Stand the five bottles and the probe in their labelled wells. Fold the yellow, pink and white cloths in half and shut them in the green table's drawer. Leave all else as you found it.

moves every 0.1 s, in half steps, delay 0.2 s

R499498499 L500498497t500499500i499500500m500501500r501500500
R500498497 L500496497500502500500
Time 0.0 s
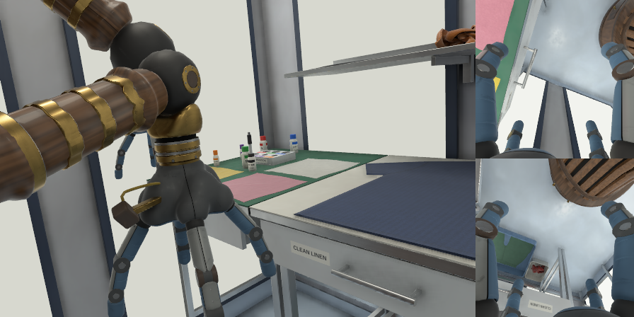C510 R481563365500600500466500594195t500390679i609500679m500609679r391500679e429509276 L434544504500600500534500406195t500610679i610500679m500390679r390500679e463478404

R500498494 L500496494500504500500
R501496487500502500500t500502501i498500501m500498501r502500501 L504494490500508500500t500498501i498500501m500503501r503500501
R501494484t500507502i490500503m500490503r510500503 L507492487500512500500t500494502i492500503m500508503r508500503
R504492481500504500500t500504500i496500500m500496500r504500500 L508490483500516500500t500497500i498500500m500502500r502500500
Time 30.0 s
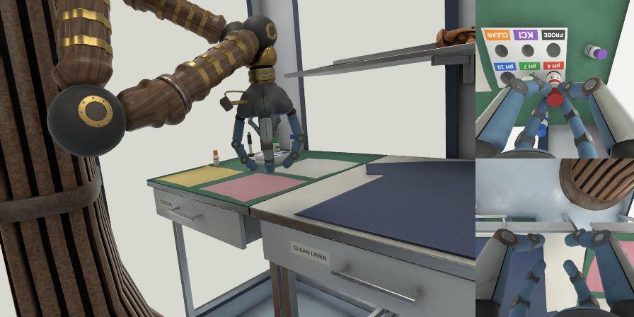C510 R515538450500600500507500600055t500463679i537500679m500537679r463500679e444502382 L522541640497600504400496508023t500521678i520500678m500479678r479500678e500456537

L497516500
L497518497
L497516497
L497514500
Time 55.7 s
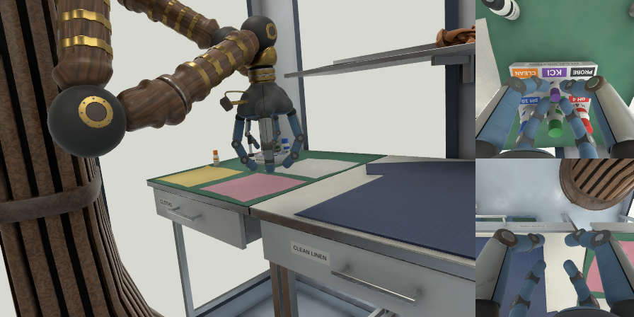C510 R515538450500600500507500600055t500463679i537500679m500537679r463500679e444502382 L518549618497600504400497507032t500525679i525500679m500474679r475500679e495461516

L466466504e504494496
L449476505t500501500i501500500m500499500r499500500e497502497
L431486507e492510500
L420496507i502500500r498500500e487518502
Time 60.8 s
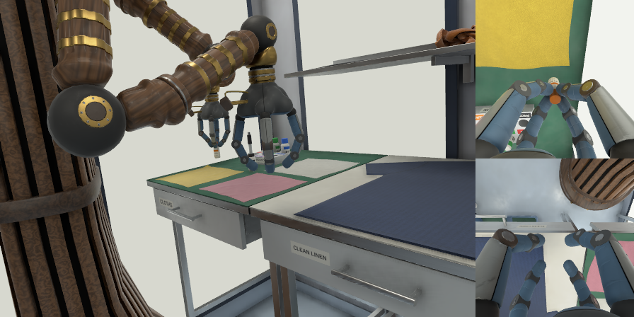C510 R515538450500600500507500600055t500463679i537500679m500537679r463500679e444502382 L468543624497600504400496507015t500517678i517500678m501483679r483500679e487471518

L563490476e517474472
L568496473e513476471
L571498473e510478471
L573498475e510478474
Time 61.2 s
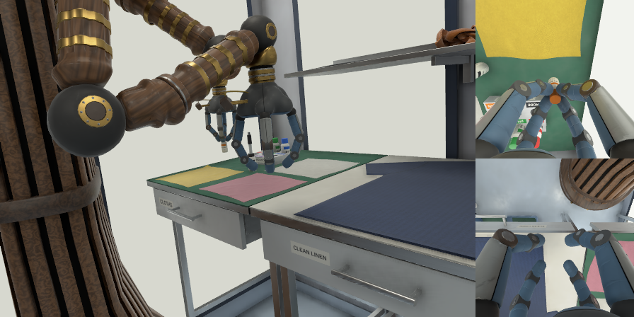C510 R515538450500600500507500600055t500463679i537500679m500537679r463500679e444502382 L480540619497600504400496507015t500517678i517500678m501483679r483500679e491466512

L574498473e512478475
L571498473m498511494r510501494e510480477
L573498472e509480481
L573500475e508480486
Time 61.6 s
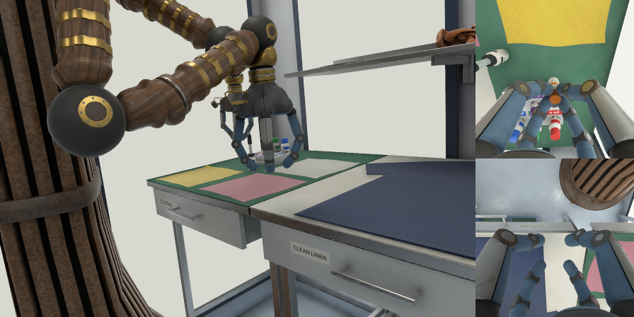C510 R515538450500600500507500600055t500463679i537500679m500537679r463500679e444503382 L496540613496600504400496507015t500517678i517500678m500483679r483500679e493461506

L570498478e510480490
L566500482e511484497
L562500489e510488504
L554502498e510488512
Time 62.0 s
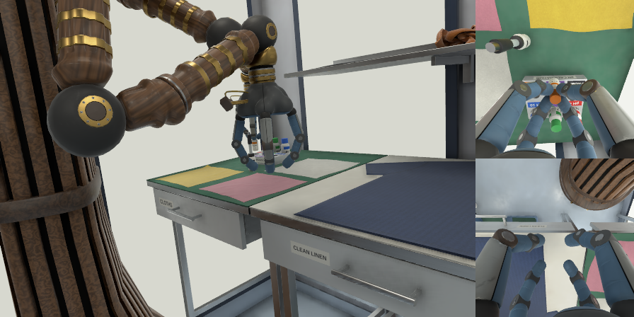C510 R515538450500600500507500600055t500463679i537500679m500537679r463500679e444502382 L512540607496600504400496507015t500517678i517500678m500483679r482500678e495457503

L547504505e512490517
L536508506e511494518
L526512505
L513514504
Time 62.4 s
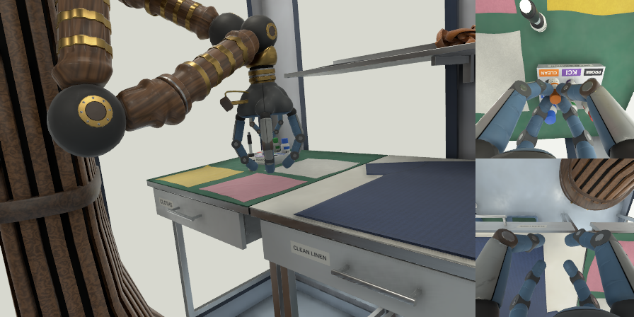C510 R515538450500600500507500600055t500463679i537500679m500537679r463500679e444503382 L524541607496600504400496507015t500517678i517500678m500483679r482500678e497455506

L503514503
L499510501
L497506500
L497504500
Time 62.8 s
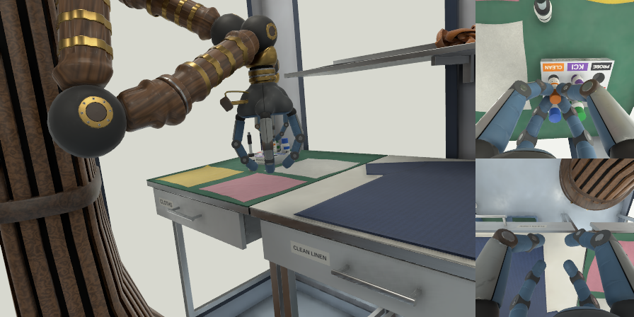C510 R515538450500600500507500600055t500463679i537500679m500537679r463500679e444503382 L527544607496600504400496507015t500517678i517500678m500483679r482500678e497456507

Lt500491495i491501495
hold
hold
L497500500
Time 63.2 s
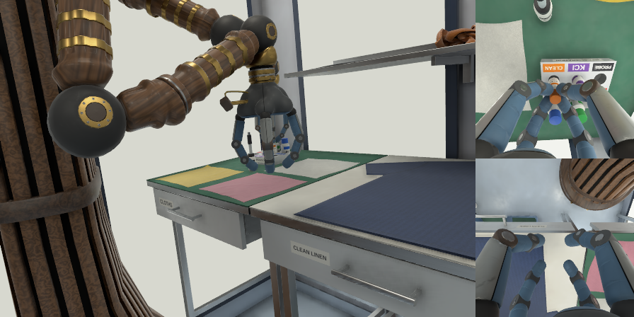C510 R515538450500600500507500600055t500463679i537500679m500537679r463500679e444503382 L527545607497600504400496507014t500517678i517500678m500483679r482500678e497456507

L497504500
L497508500
L499512501
L499516501
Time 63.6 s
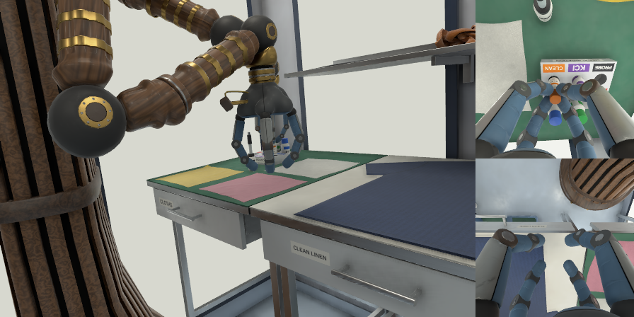C510 R515538450500600500507500600055t500463679i537500679m500537679r463500679e444503382 L527546607497600504400496507014t500517678i517500678m500483679r482500678e496457508

L497518500
L497520500
L497520500
L497516500
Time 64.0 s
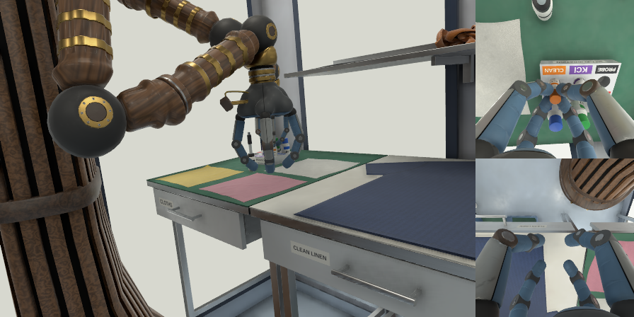C510 R515538450500600500507500600055t500463679i537500679m500537679r463500679e444503382 L527550607497600504400496507014t500517678i517500678m500483679r482500678e495459508

L499512501
L499510501
L497506500
hold
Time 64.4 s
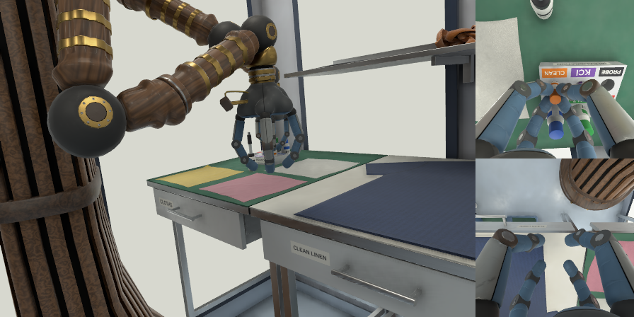C510 R515538450500600500507500600055t500463679i537500679m500537679r463500679e444503382 L527553607497600504400496507014t500517678i517500678m500483679r482500678e494460509

hold
Lt500493496i494501497m499508496r508501496
Lt500498499i498500499m500503499r503500499
Lt500501500i501500500m500499500r499500500
Lt500501500i501500500m500499500r499500500
Lt500502500i502500500m500498500r498500500
Lt500502500i502500500m500498500r498500500
Lt500505500i506500500m500494500r495500500
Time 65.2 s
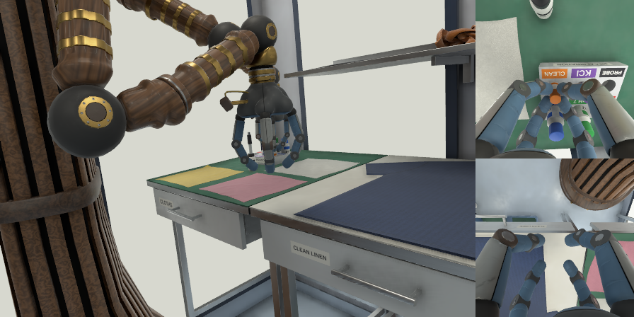C510 R515538450500600500507500600055t500463679i537500679m500537679r463500679e444503382 L527553607497600504400496507018t500519679i518500678m500481679r480500679e494461509

hold
hold
Lt500502500m500498500r498500500
Li501500500
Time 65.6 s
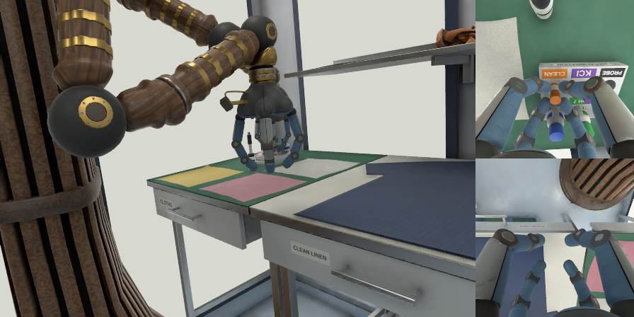C510 R515538450500600500507500600055t500463679i537500679m500537679r463500679e444503382 L527553607497600504400496507030t500525679i524500678m500475679r475500679e494461509

Lm500499500
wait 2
L499494501e506492503
L499486501e507488501
L497474500e507488498
L497464500e508486497
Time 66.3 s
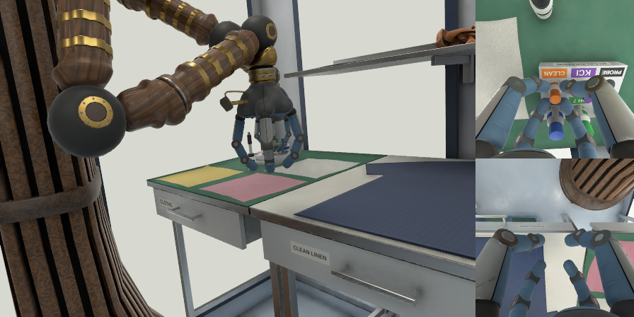C510 R515538450500600500507500600055t500463679i537500679m500537679r463500679e444502382 L527552608497600504400496507031t500525679i525500678m500475679r475500679e495459509

L499454499e511482494
L496448496t500501500i501500500m500499500r499500500
L488446492
L481446485t500502500i503500500m500498500r498500500
